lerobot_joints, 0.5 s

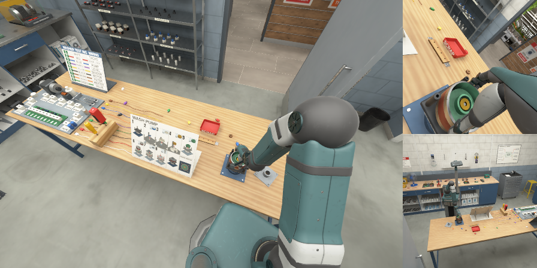R joints -33 39 135 -30 -1, 411 248 140, 0 -2 -100, 83 56 -1, 89, tips 15 -5 125, 24 98 125, 6 99 126. Torso joints 825. Base. Head 35 56. Camera -2 214 915, 46 32 -83, 57 -82 0
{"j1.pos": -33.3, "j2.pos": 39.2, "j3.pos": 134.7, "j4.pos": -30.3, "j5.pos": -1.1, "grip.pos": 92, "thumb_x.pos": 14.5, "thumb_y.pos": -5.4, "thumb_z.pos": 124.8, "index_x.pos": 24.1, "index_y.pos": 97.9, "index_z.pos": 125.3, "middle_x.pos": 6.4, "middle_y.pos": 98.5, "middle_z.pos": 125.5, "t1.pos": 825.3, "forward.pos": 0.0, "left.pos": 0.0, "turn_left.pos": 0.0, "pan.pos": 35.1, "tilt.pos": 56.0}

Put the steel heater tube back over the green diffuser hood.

{"j1.pos": -33.3, "j2.pos": 41.2, "j3.pos": 133.9, "j4.pos": -31.7, "j5.pos": -1.6, "grip.pos": 76, "thumb_x.pos": 15.4, "thumb_y.pos": 26.4, "thumb_z.pos": 126.8, "index_x.pos": 22.8, "index_y.pos": 80.3, "index_z.pos": 126.8, "middle_x.pos": 6.4, "middle_y.pos": 82.3, "middle_z.pos": 124.8, "t1.pos": 825.4, "forward.pos": 0.0, "left.pos": 0.0, "turn_left.pos": 0.0, "pan.pos": 35.0, "tilt.pos": 55.9}
